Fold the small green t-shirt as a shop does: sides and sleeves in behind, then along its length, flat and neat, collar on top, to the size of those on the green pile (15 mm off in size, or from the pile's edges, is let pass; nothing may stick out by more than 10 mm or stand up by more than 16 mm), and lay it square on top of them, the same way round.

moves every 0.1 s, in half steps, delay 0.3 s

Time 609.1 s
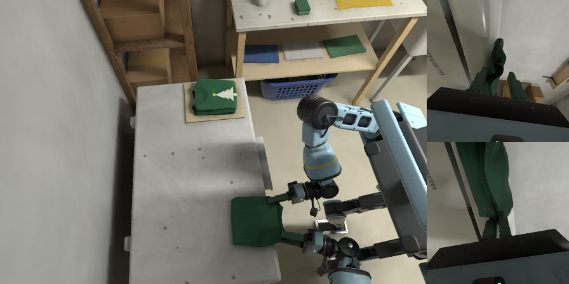C561 R544766334405522479479403493007e577691386 L551763302402505520498401515045e599741216

L490496499500500500497
L492496499
R500498500 L494494499
L494494499
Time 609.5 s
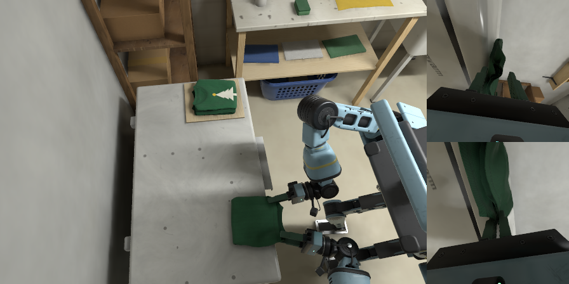C561 R544766334405522479479403493007e577691385 L550763302402505520498401515045e599741216

R502498500 L494494497
hold
L500498500500500500497
hold
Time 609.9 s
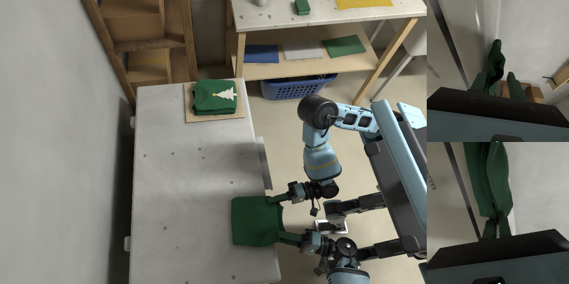C561 R545766334405523479478403493007e577691386 L548761301402505520498401515042e599740216

hold
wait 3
L498500502503500492503
L496498500506500484500
L496498500508498481500e498480496
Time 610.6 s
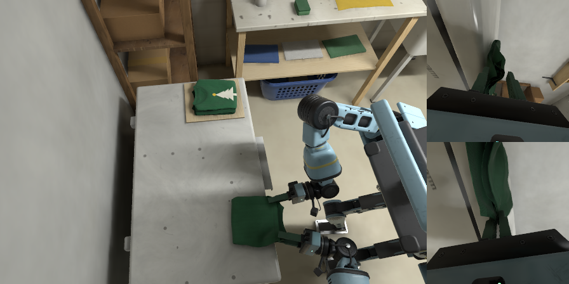C561 R545766334405523479478403493007e577690386 L548761301402505520498401515039e599740215

L496500498510498477500
L494502497510498479500
L496504498508498483488
L498506500503500488500
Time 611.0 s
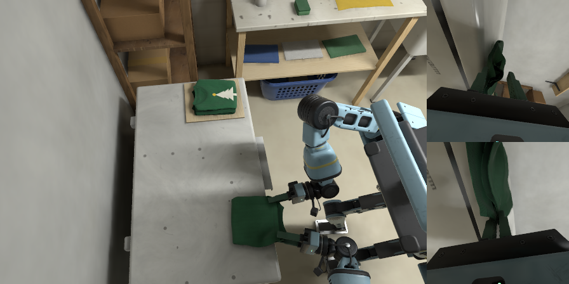C561 R545766334405523479478403493007e577690386 L547761301403514520488401511042e599737215

L502508500500500496486
L502510498500500500500
L502512500500500500490
L502512498
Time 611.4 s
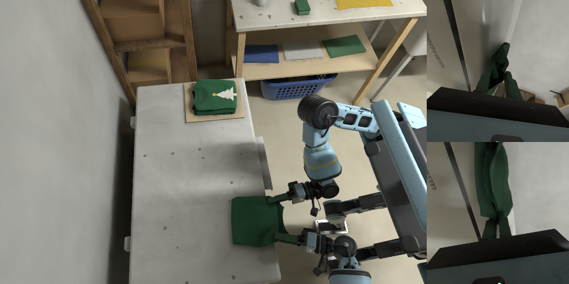C561 R545766334405523479478403493007e577690386 L547762301406526520475403505030e600735214

L504510500500500500495
L502506500500500500495
L500504500
hold
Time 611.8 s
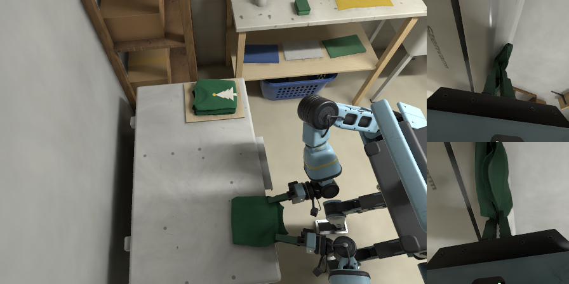C561 R545766334405523479478403493007e577690386 L547764301406526520475403505011e600737214

hold
hold
hold
hold
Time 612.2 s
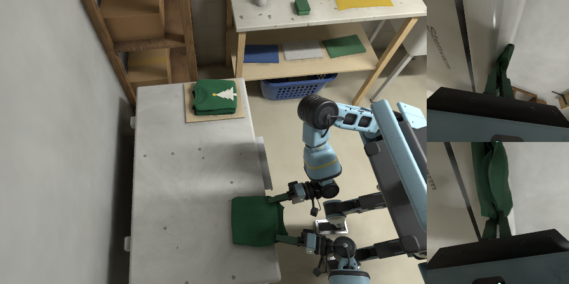C561 R545766334405523479478403493007e577690386 L547765301406526520475403505008e600738214

R498492500500500496500 L500494500500500496500
R498486500499500490500e505486537 L500488500501500490500
R498482500499500486500e505488549 L498484500499500488500
R498482500499498486500e510482545 L498482500499500486500
R496480500502498484500e512480543 L496478500500500484500e496462498
R496478500502500484500e514482548 L498478500500500484500e500460498
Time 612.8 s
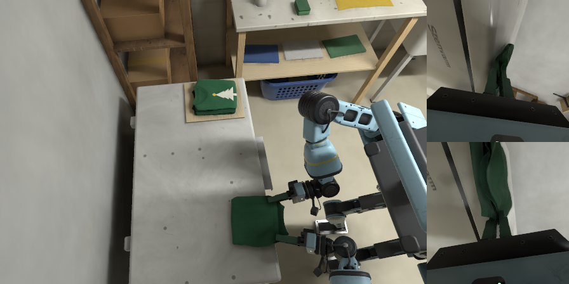C561 R544764334406527479474404493007e577689389 L547763301407530520470405505008e600736214

R496476500500500482500e511492553 L498476502502500482500
R496478500500500480500e511496555 L496476500500500480500
R496476500500498480500e513496553 L494472499500500480500
R494476499500498478500e511502551 L494474499500500480500
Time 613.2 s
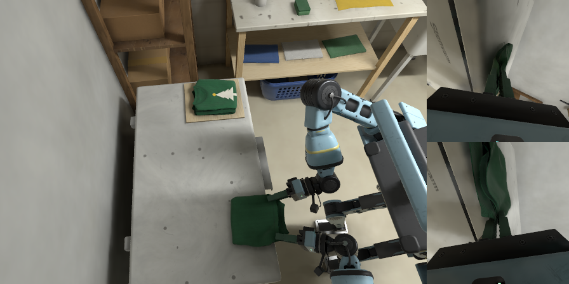C561 R544759334410538479463408492007e580685399 L547759301411541520459409505008e599728213

R494476499500500478500e510504547 L494474499500498478500
R494476499500500476500e508508541 L492474499500498476500
R492474499500498476500e508510537 L492474499500500476500
R492474499500498476500e505512531 L490472499500500476500
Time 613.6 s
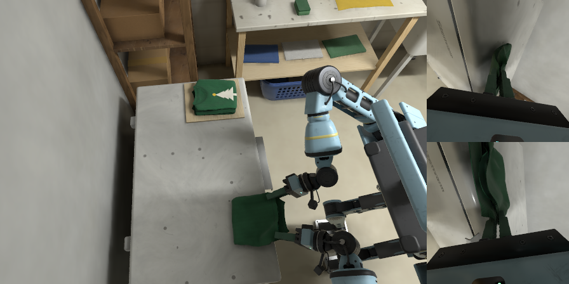C561 R542753334417552479448415492007e582685411 L546753301419554520445416504008e600721213

R492474499500500476500e502514524 L490472499500500476500
R490472499501500474500e500514520 L490470499500500476500
R490472499501498474500e497518514 L490472499501498474500
R490472499501498474500e493518505 L488470499501498474500
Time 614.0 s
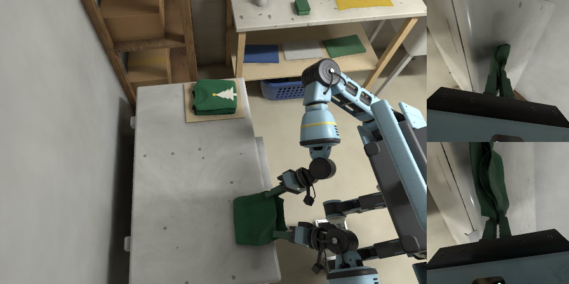C561 R541748334428566479434425491007e584687419 L544746300430568520431428503008e600713214

R490472499501500474500e490518497 L488472499501498474500
R488472499502500474500e492510495 L488470499501498474500
R488472499502498474500e495500487 L488470499501500474500
R488470499500498476500e496496483 L488470499502500476500
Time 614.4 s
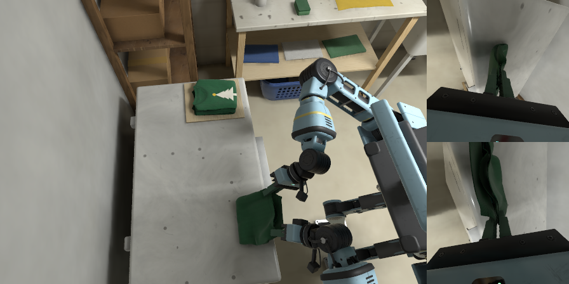C561 R538741334443579479421440490007e583690422 L541740300444581520418443502008e599708217

R488470499500498476500e494496481 L486470499502498476500
R488472499502500476500e492498477 L486472499500498476500
R488472499502500476500e493496473 L488472499500498476500
R488472499502498476500e493494469 L490472499500498478500
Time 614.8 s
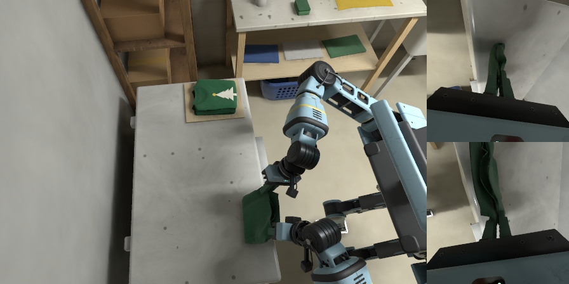C561 R535734333461590479410459488007e581691418 L538732300463591521407462501008e596703224

R492470499500498478500 L492468499500498478500
R494470499500498478500 L494470499502498478500
R494470499502498480500 L494470501502498480500
R496468500502498480500 L496468500500498482500
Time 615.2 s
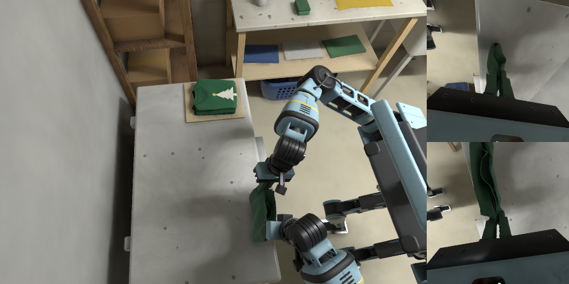C561 R533728333476595480404474487007e580690413 L537727300478595521403477500007e593700230

R496468500502498482500 L498468500500498484500
R496468500502498484500 L498468500502498484500
R498470500502498484500 L498472500502496484500
R498472502501498486500 L498472500499496486500
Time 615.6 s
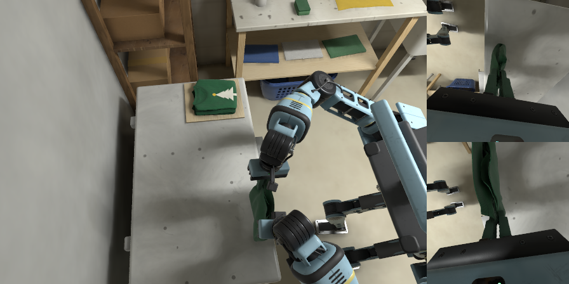C561 R532721333492598480402489486007e579689407 L536719300492597522400492499007e591697238

R498474502501498488500 L498474502499498488500
R498476500501498488500e507486467 L500478502501498488500
R498486498 L500488500
hold
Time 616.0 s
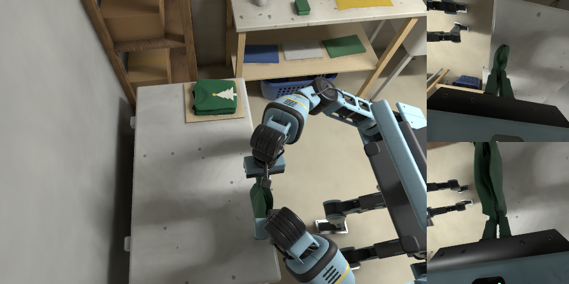C561 R531715333503598481401500484007e578688399 L535713300503597523400504496007e590694246

hold
hold
hold
hold
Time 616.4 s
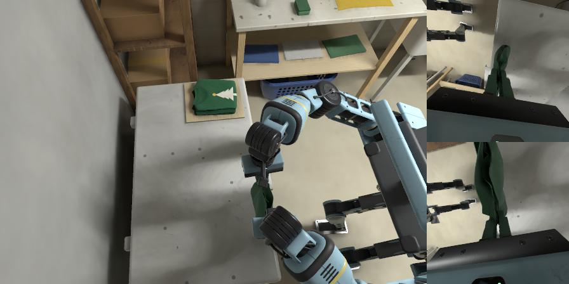C561 R531712333507598482402504483007e579686394 L535711300506597524400508496007e589692250

hold
hold
R504500504 L504498502
R507500507500498498500 L510498505500498498500
R513498509 L515498509
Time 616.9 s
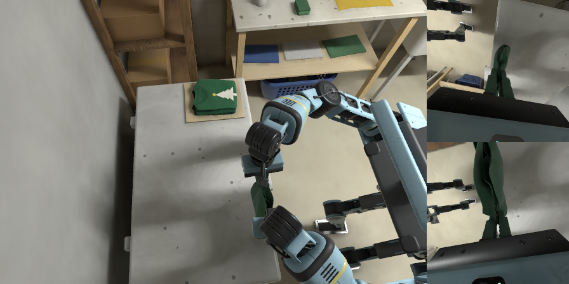C561 R531713333507598482401504483007e579686394 L535711300506597523400507496007e589692250

R517498512498498498500 L519498512498498498500
R521498516498496498500 L525496516498496498500
R524500520498494498500 L530496521498496498500
R528500523498496498500 L534496523498496498500e507490493
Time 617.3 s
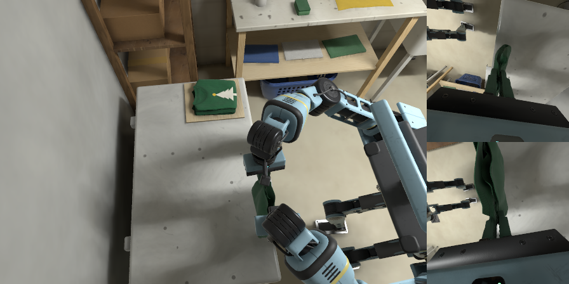C561 R533712335508598482402505482007e579686396 L538710302507597523400508495007e590692249

R532498525498496496500 L538496526498494496500
R535498530498494496500 L541496530498494496500
R535500532498492496500 L541496532498494498500
R535500532498492496500 L543498534498494498500
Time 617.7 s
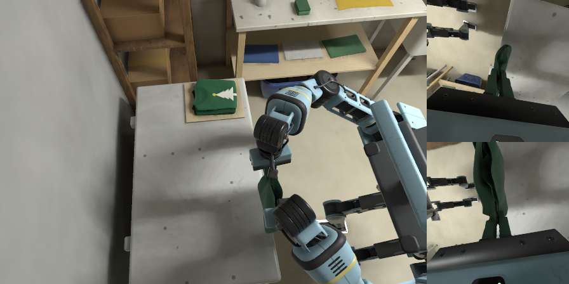C561 R539713339510598481402506479007e580686404 L544709306507597522401509491007e591691248

R537498534498494496500 L545498534500494496500
R537498536498494496500 L545498536500492496500
R535500536500492498500 L543500538500492496500e506488505
R535500534500492498500 L543500536500494498500e503488506
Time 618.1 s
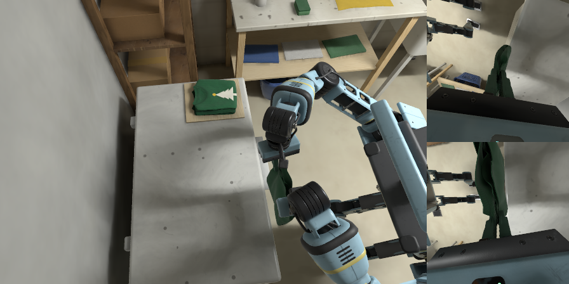C561 R547712346513597480404508474007e582687414 L554709314508597521402511486007e591690248

R535500534500492496500 L541500534500494498500e503490506
R531500533502494496500 L537500534502494496500e501494510
R527500531502494498500 L535500534502494496500
R526500527500494498500 L531500529500494498500
